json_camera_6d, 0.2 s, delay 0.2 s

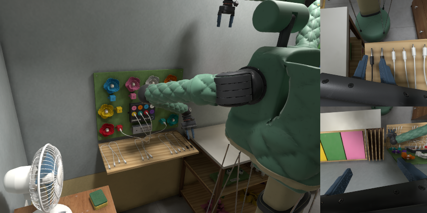R 445 -562 1475, -5 92 38, -83 17 -53, 110. L 233 234 1613, 18 98 -13, -98 16 -11, 28. Base. Camera 906, 5 -92 -38
{"right": {"position": [0.445, -0.562, 1.475], "rotation": [0.555, 0.344, -0.757, -0.830, 0.172, -0.530], "gripper": 0.110}, "left": {"position": [0.233, 0.234, 1.613], "rotation": [0.082, -0.149, -0.985, -0.981, 0.164, -0.107], "gripper": 0.028}, "base": [0.000, 0.000, 0.000]}

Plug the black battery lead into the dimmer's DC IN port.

{"right": {"position": [0.445, -0.562, 1.474], "rotation": [0.555, 0.345, -0.757, -0.830, 0.173, -0.530], "gripper": 0.110}, "left": {"position": [0.241, 0.265, 1.629], "rotation": [0.321, -0.271, -0.907, -0.928, 0.103, -0.359], "gripper": 0.028}, "base": [0.000, 0.000, 0.000]}
